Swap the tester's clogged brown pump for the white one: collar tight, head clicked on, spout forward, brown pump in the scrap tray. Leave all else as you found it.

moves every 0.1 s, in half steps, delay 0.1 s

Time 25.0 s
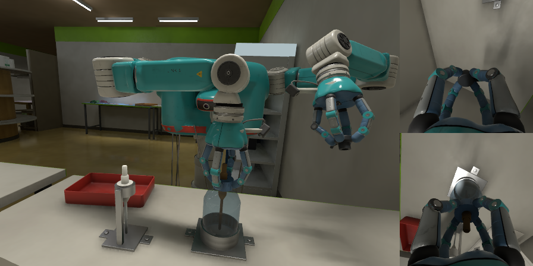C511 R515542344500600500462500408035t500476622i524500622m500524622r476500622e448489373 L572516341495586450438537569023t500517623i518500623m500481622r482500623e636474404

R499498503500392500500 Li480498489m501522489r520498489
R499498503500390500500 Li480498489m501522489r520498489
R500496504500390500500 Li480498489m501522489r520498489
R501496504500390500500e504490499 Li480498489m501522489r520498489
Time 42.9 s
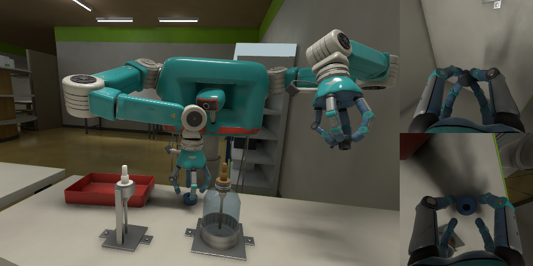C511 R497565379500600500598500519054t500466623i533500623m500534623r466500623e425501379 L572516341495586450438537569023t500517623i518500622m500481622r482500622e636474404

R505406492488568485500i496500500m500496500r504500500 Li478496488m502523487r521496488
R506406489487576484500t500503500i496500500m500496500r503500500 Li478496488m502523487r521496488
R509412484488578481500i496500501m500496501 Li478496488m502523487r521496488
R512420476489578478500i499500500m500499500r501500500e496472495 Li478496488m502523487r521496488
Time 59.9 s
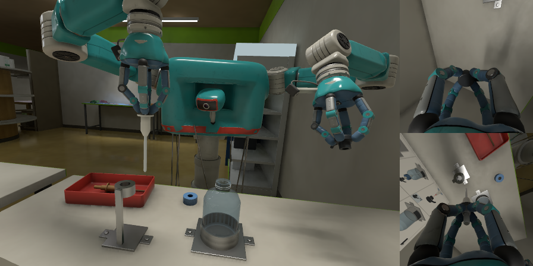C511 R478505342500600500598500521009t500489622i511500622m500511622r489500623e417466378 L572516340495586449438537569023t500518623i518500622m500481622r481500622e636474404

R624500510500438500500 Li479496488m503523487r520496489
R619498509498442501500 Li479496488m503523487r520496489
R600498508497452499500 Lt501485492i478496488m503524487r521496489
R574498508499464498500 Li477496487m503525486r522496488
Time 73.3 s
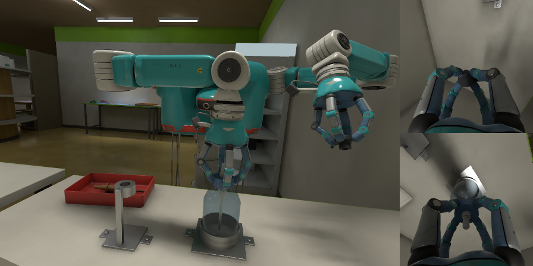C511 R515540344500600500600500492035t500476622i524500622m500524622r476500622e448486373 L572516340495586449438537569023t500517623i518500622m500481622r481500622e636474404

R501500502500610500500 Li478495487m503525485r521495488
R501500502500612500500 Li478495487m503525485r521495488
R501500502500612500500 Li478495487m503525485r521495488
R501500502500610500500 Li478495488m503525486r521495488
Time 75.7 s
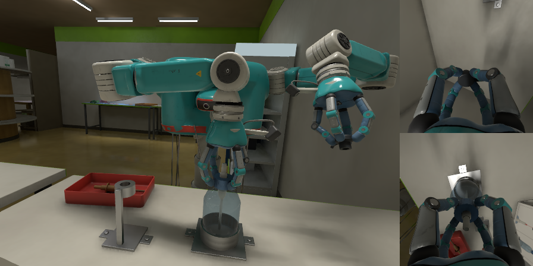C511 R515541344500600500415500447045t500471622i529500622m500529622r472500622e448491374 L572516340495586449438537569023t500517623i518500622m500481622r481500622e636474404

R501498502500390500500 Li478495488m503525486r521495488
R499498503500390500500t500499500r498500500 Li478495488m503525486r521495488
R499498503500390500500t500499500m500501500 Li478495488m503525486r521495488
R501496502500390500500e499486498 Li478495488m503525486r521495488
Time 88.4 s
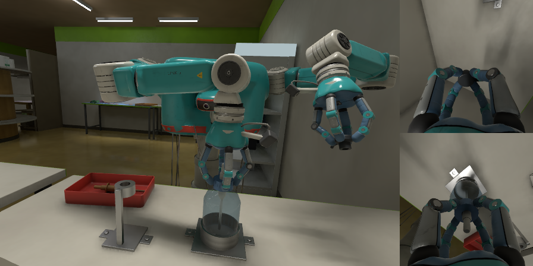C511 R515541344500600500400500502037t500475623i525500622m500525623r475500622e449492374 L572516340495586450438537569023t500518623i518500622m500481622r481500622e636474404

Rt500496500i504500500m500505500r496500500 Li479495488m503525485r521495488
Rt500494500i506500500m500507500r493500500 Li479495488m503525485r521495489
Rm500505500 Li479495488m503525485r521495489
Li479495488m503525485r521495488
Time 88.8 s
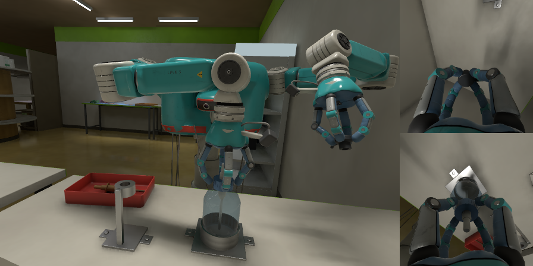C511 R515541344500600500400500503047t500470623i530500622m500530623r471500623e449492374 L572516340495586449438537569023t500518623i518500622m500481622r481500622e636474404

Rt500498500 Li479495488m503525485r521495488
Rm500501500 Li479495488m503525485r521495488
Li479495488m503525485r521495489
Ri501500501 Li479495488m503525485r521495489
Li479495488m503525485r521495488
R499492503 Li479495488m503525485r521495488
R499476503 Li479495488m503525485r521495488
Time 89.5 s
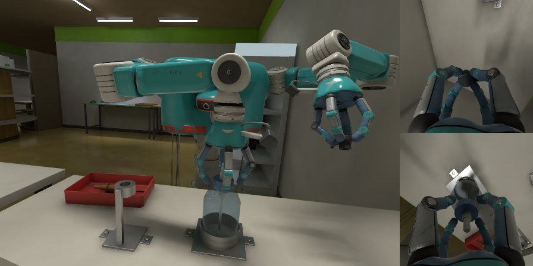C511 R515541344500600500400500503054t500466623i534500623m500533623r466500623e449492374 L572516340495586450438537569023t500518623i518500622m500481622r481500622e636474404

R499452503 Li479495488m503525485r521495489
R499430503497498499500 Li479495488m503525485r521495489
R490418506496492500500 Li479495488m503525485r521495488
R457426517491478499500 Li479495488m503525485r521495488
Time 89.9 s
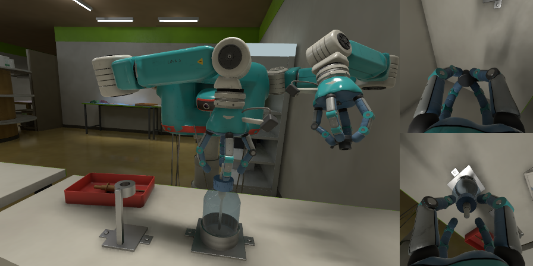C511 R515533345500600500400500502054t500466623i534500623m500534623r466500623e449488373 L572516340495586450438537569023t500518623i518500622m500481622r481500622e636474404

R425440529483462500500 L494498502i479495488m503525485r521495488
R403456538479452502500 L474498504506500500500i479495488m503525485r521495489
R397462540477446502500 L450500504514500499500i479495488m503525485r521495489
R396466541476446505500 L420502505523500498500i479495488m503525485r521495488
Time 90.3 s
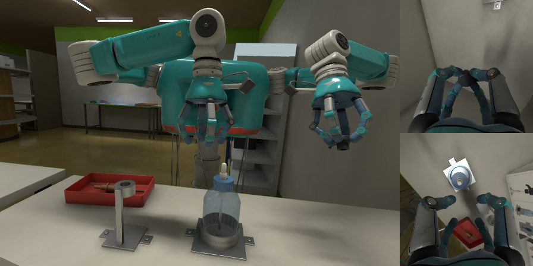C511 R502520349502599488402499478054t500466623i534500623m500534623r466500623e432482374 L570516341495587451438536570023t500518623i518500622m500481622r481500622e635474403

R397464540475446508500e381474542 L395504506526500496500i479495488m503525485r521495488
R396464541474446510500e382470555 L381504508531500497500i479495488m503525485r521495488
R397464540475448512500e386472566 L377506509533500496500i479495488m503525485r521495489
R403468538478452515500e397474572 L375504510533500496500i479495488m503525485r521495489
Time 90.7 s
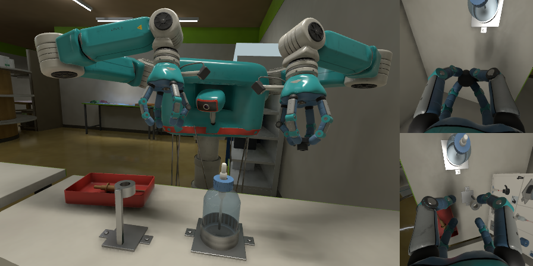C511 R479512357505595471419487443054t500466623i534500623m500534623r466500623e407477382 L549518342497595469438523575023t500518623i518500622m500481622r481500622e615474390

R414472533480458514500e410472578 L377510509533500496500i479495488m503525485r521495488
R435476525483468511500 L387510507529500497500i479495488m503525485r521495488
R456484519488478509500 L404518507525500499500i479495488m503525485r521495488
R480490510 L443528503514500499500i479495488m503525485r521495489
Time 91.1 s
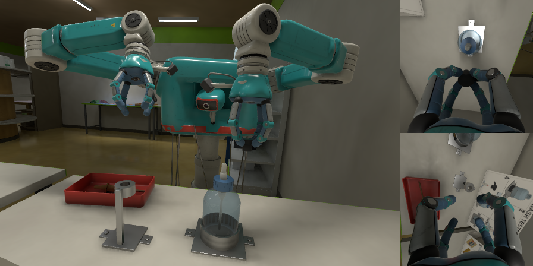C511 R461507363507590457442469425054t500466623i534500623m500534623r466500623e387471398 L523520344500600493439506579023t500518623i518500622m500481622r481500622e586474384

R494494502499498503500 L478534500506500500500i479495488m503525485r521495489
L496522500i479495488m503525485r521495488
R501498502 Li479495488m503525485r521495488
Li479495488m503525485r521495488
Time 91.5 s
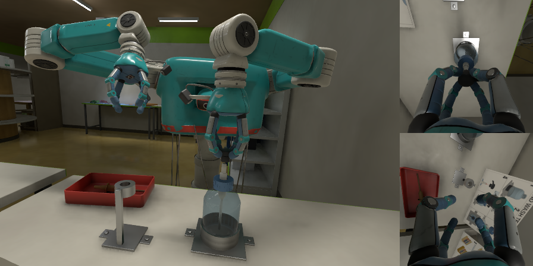C511 R459506364507589456447466423054t500466623i534500623m500534623r466500623e385470402 L516527344500600500439500579023t500518623i518500622m500481622r481500622e575476384

Li479495488m503525485r520495489
L503498501i479495488m503525485r521495489
Li479495488m503525485r521495489
R501500502 Li479495488m503525485r521495488
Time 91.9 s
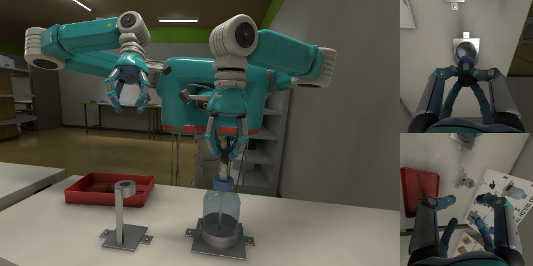C511 R459506364507589456446466423054t500466623i534500623m500534623r466500623e385470401 L516527344500600500439500579023t500518623i518500622m500481622r481500622e575477384

Li479495488m503525485r521495488
Li479495488m503525485r520495488
Li479495488m503525485r520495489
Li479495488m503525485r520495489
Li478495488m503525485r521495489
L499500503i478495488m503525485r521495489
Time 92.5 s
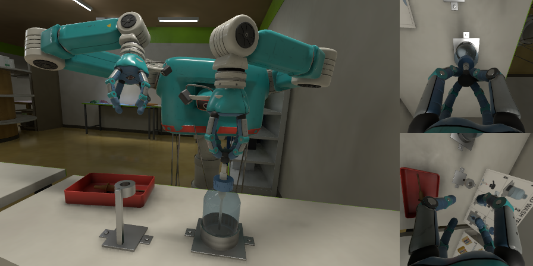C511 R459506364507589456446466423054t500466623i534500623m500534623r466500623e385470401 L516527344500600500439500579023t500518623i518500622m500481622r481500622e575477384

L499506503i479495488m503525485r521495489
L499510503i479495488m503525485r521495489
L500512500i479495489m503525485r521495489
L500508500i479495489m503525485r521495489
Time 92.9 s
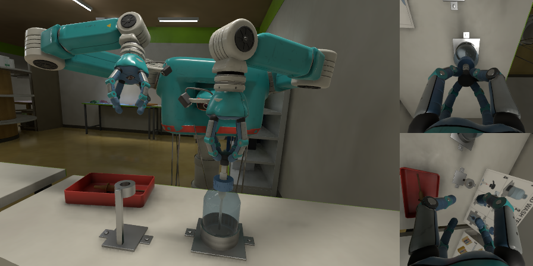C511 R459506364507589456446466423054t500466623i534500623m500534623r466500623e385470401 L516528344500600500439500579023t500518623i518500622m500481622r481500622e575477384

L501502502i479495488m503525485r521495489
Li479495488m503525485r520495489
Li479495488m503525485r520495489
Li479495488m503525485r520495489
L499502503i479495488m503525485r520495489
L499510503i479495488m503525485r520495489
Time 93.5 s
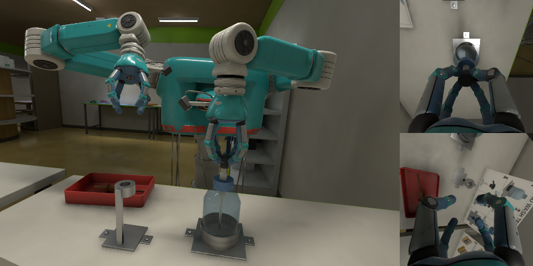C511 R459506364507589456446466423054t500466623i534500623m500534623r466500623e385470401 L516530344500600500439500579023t500518623i518500622m500481622r481500622e575478384

L501516502i479495488m503525485r520495489
R498498501 L501520502t501484492i477495488m503526484r522495488
L501524502t501482490i474495485m502529481r525495485
Lt500478487i471500481m500530481r529500481
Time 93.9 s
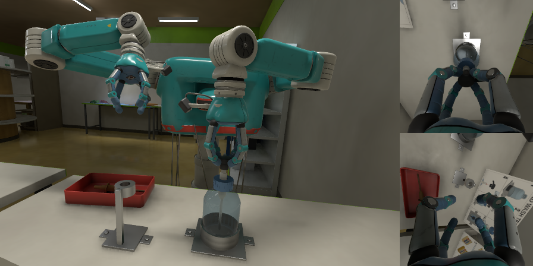C511 R459506365507589456446466423054t500466623i534500623m500534623r466500623e385470401 L516531344500600499439501579023t500517623i518500622m500481622r481500622e576479384

Lt500477485i470500479m500531479r531500479
Lt500477485i469500478m500532478
Lt500476484i468500477m500533477r533500477
L501512502i467500476m500534476r533500476
L501498502t500475484i466500475m500535475r534500475
L501492502t500474483m500536474r535500474
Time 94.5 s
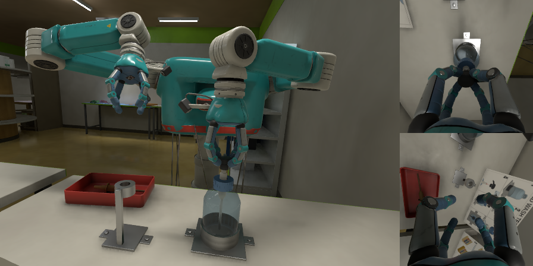C511 R458506364507589456446466423054t500466623i534500623m500534623r466500623e385471401 L516531344500600499439500579022t500517622i518500622m500481622r482500622e576479384

hold
Lt500480488i472500482m500529482r528500482
Lt500479488
Lt500478487i470500480m500531480r530500480
L501496502t500489494i484500492m500517492r516500492
L501498502t500500499i499500500m500501500r501500500
Lt500501500i501500500m500499500r499500500
Lt500502500i502500500m500498500r498500500
R501498502 Lt500503500i503500500m500497500r497500500
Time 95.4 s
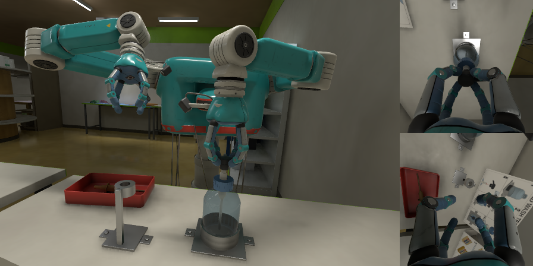C511 R458506364507589456446466423054t500466623i534500623m500534623r466500623e385470401 L516531344500600500439500579027t500520623i520500623m500479623r480500623e576479384

Lt500510500i509500500m500491500r491500500
Lt500511500i511500500m500489500r489500500
L499498503m500492500r492500500
L499484503
L499460503
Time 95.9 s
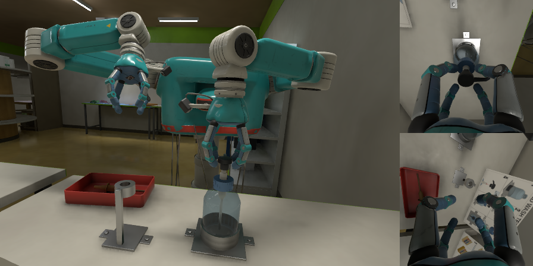C511 R458506364507589456446466423054t500466623i534500623m500534623r466500623e385471401 L516531344500600500439500579047t500530623i530500623m500469623r470500623e576479384

L517440504493500503500
L542432509482500505500t500501501r499500501
L572438515471500509500e610482502
L591452518462500513500
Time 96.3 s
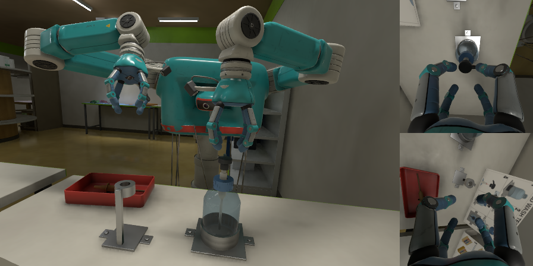C511 R458506364507589456446466423054t500466623i534500623m500534623r466500623e385471401 L520520345498600494439504579050t500532623i532500623m500468623r469500623e583473384

L600464521458500512500
L601466523458500512500
L586470522464502512500
L565478518473502508500
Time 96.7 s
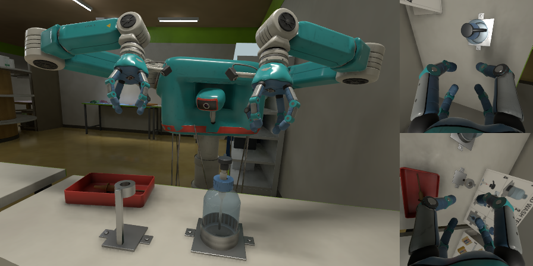C511 R459506364507589456446466423054t500466623i534500623m500534623r466500623e385470401 L540512348490593465437522575050t500532624i532500623m500468623r468500624e613472390

L539486511484500504500
hold
L501496502498500501500
hold
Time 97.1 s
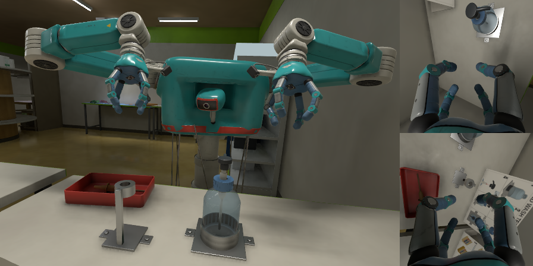C511 R458506364507589456446466423054t500466623i534500623m500534623r466500623e385470401 L549508350486587452437529572050t500532624i532500623m500468623r468500624e625472396

L501498502
hold
hold
hold
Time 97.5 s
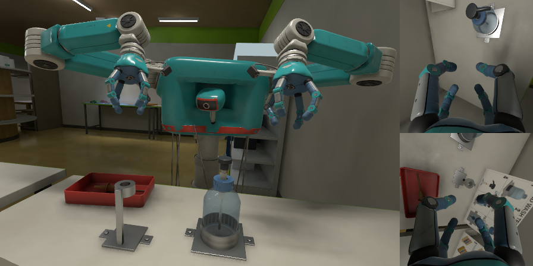C511 R458506364507589456446466423054t500466623i534500623m500534623r466500623e385470401 L549509350486587452437529572050t500532624i532500623m500468623r468500624e625472396

hold
hold
hold
hold
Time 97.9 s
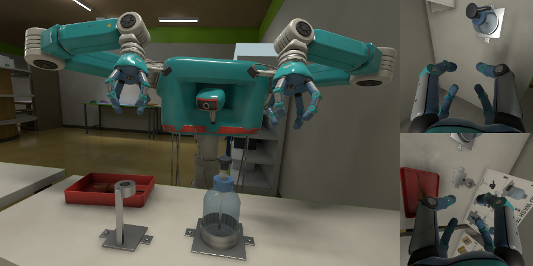C511 R458506364507589456446466423054t500466623i534500623m500534623r466500623e385470401 L549509350486587452437529572050t500532624i532500623m500468623r468500624e625472396

done
